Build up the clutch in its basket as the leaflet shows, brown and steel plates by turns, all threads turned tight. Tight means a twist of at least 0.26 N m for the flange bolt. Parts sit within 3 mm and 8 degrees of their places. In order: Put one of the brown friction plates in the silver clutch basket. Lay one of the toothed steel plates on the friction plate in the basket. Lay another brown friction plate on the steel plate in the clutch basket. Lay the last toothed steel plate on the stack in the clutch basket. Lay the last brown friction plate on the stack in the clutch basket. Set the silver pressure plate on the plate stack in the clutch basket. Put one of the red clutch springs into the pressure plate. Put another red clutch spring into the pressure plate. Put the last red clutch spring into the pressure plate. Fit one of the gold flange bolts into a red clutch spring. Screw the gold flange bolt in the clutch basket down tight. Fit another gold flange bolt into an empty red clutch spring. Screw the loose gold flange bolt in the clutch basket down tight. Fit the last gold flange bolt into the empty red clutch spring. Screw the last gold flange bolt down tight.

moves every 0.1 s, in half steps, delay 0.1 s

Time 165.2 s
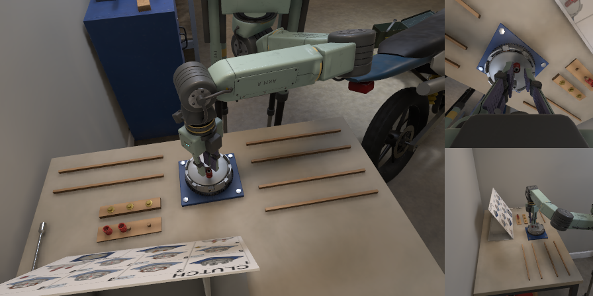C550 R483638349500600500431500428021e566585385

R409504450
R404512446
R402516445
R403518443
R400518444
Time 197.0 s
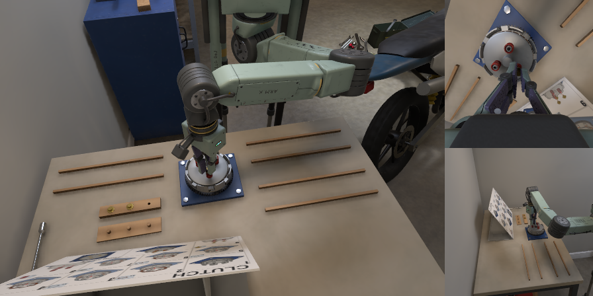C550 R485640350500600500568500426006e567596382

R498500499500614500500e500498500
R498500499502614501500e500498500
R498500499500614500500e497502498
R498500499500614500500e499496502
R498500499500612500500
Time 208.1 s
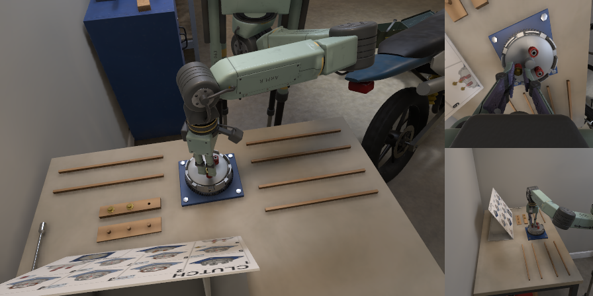C550 R485639351500600500505500600018e567585387

hold
R500500500
hold
hold
hold
R500500500500486500500
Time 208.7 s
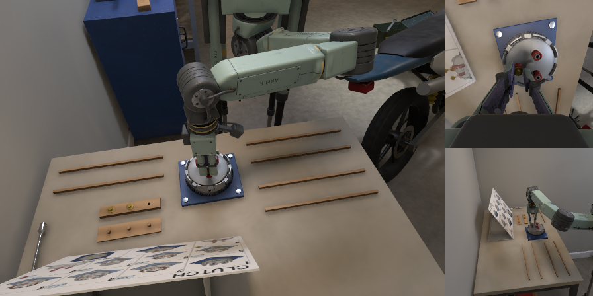C550 R485640350500600500500500600018e567585387

R498502499500472500483
R498502499500478500500
hold
hold
hold
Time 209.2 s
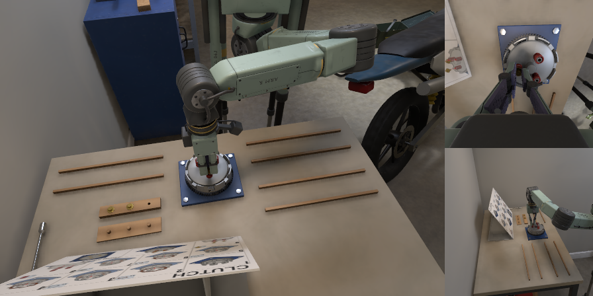C550 R485640350500600500486500599008e567584387

hold
hold
hold
R500500500500508500500
R500500500500546500500
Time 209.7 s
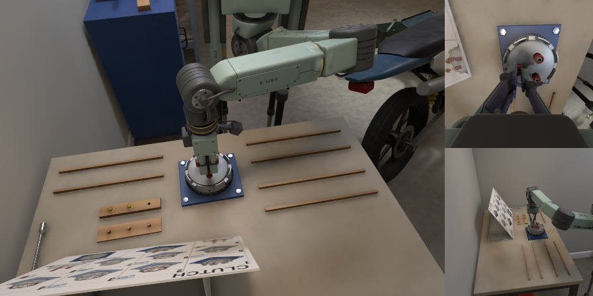C550 R485640350500600500487500599007e567584387

R500500500500588500500
R500500500500608500500
R500500500500616500500e504544483
R500500500500614500500
R500500500502614501500
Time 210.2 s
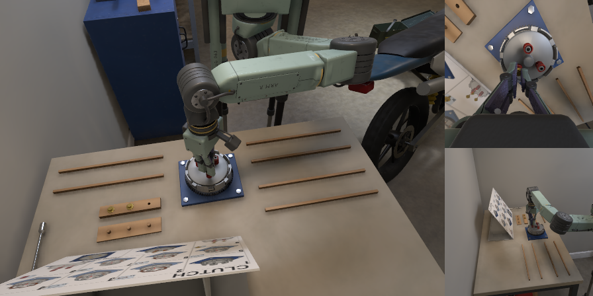C550 R485640350500600500565500576006e568593384

R500500500502614501500e499516494
R500500500500614500500e500502500
R500500500500614500500
R500500500500614500500e500500500
R500500500500614500500e500498500
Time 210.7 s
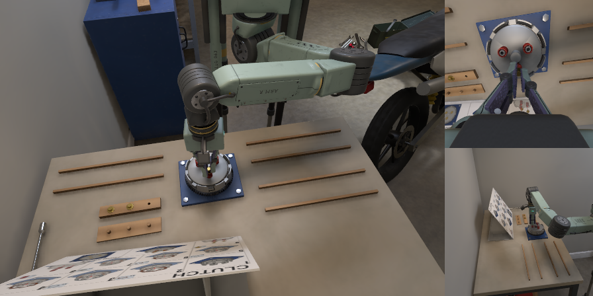C550 R485640350500600500598500481006e568596383

R500500500500614500500e497502498
R500500500500614500500e499496502
R498500499500612500500
R498500499500616500500e498500499
R498500499500616500500e500498500
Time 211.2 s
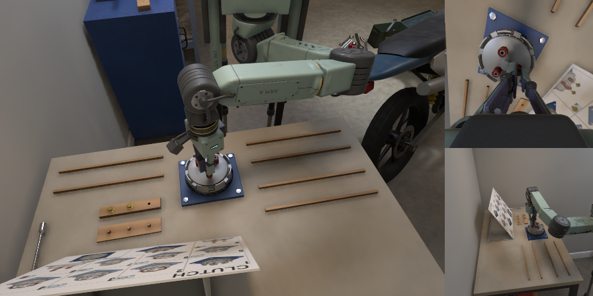C550 R485640350500600500543500410006e567596382

R500500500500614500500
R500500500500612500500e497494501
R499500502500614500500
R499500502500616500500e497502498
R499500502501614498500e497494501
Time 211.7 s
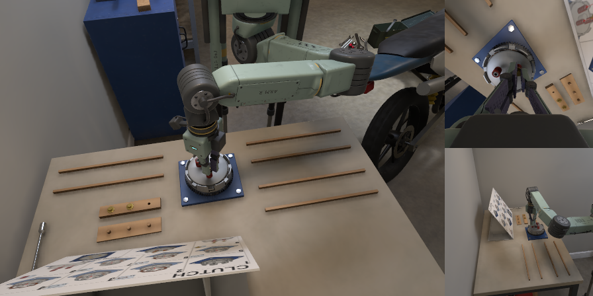C550 R484640350500600500443499418006e567596382

R499500502501616498500
R499500502500614500500e498498499
R499500502500614500500e501492503
R499500502500614500500
R500500500500608500511e499494502
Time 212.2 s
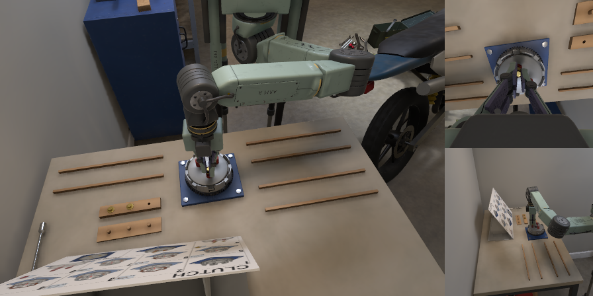C550 R484640350500600500402500518006e567597382

R500500500500568500500
R500500500500526500500
Re499494502
hold
hold
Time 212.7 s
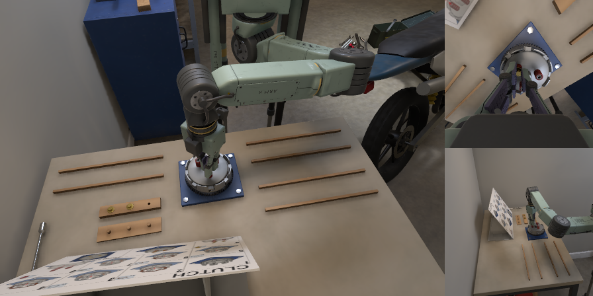C550 R484640350500600500417500556011e567595383

R500502500500490500500
R500498500500450500500
R500496500500406500500
R501496498500384500500
R499498497500380500500
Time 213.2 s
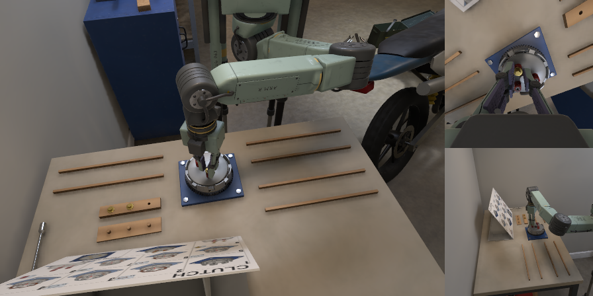C550 R484640350500600500403500524018e567591384

R501500498500380500500e499478509
R501500498500382500500e501490506
R501500498500380500500e503504499
R501500498500378500500e502500501
R500500500500378500500e503506499
